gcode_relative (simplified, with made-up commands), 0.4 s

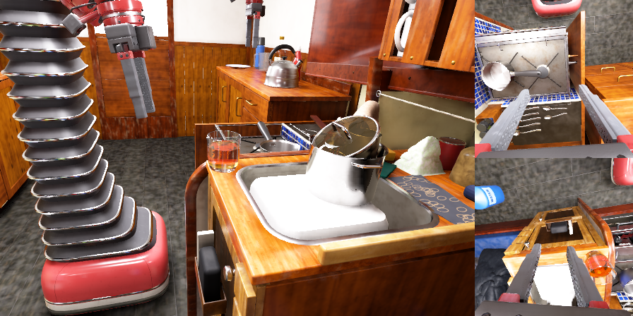R 227 -680 999, 17 -10 -98, 26 96 -5, 41. L 610 -72 1102, 0 0 -100, 0 100 0, 80. Camera 250 -1230 1131, 25 89 -39, 97 -25 5

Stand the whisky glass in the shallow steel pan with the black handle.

T1 G91 G1 X76.5 Y47.7 Z-14.5 A-1.4 B-7.5 C-9.8 S26.0
T2 G91 G1 X0.1 Y0.3 Z0.0
